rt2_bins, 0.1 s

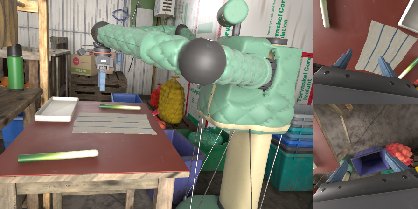R 567 -684 235, 0 0 -100, 0 -100 0, 110. L 721 128 205, 0 0 -100, 4 -100 0, 77. Base. Camera 771 1137 386, -27 -93 -24, -96 26 9

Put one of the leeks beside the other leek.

0 128 128 128 128 128 128 0 137 143 121 128 129 129 92 128 128 128
